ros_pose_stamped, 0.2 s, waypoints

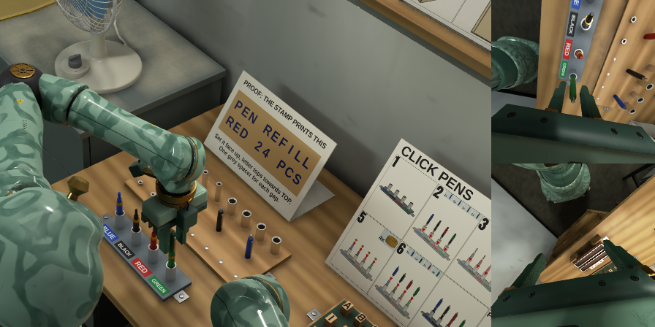R 349 6 244, 0 0 -100, 0 100 0, 110. L 324 403 121, 0 1 -100, 87 50 0, 28. Base. Camera 166 -478 1159, 22 70 -68, 97 -21 10
right_pose: {position: {x: 0.3488, y: 0.0065, z: 0.2436}, orientation: {x: 0.000, y: 1.000, z: 0.000, w: 0.000}}
right_gripper: {position: 0.1100}
left_pose: {position: {x: 0.3242, y: 0.4035, z: 0.1212}, orientation: {x: -0.502, y: -0.865, z: -0.001, w: 0.003}}
left_gripper: {position: 0.0278}
base: {forward: 0.0000, left: 0.0000, turn_left: 0.000}

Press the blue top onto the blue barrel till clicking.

right_pose: {position: {x: 0.3486, y: 0.0063, z: 0.2436}, orientation: {x: 0.000, y: 1.000, z: 0.000, w: 0.000}}
left_pose: {position: {x: 0.3239, y: 0.4044, z: 0.1347}, orientation: {x: -0.502, y: -0.865, z: -0.001, w: 0.003}}
base: {forward: -0.0001, left: 0.0000, turn_left: 0.000}
